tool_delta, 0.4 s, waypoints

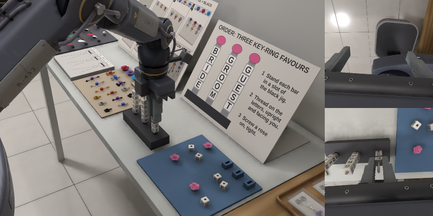R -18 532 755, 0 100 0, 55 0 -83, 13. L -341 385 803, 0 100 0, 42 0 -91, 110. Base. Camera 615, 0 56 83, 100 0 0

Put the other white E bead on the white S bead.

R500500505500500500515 L500500500500500500500
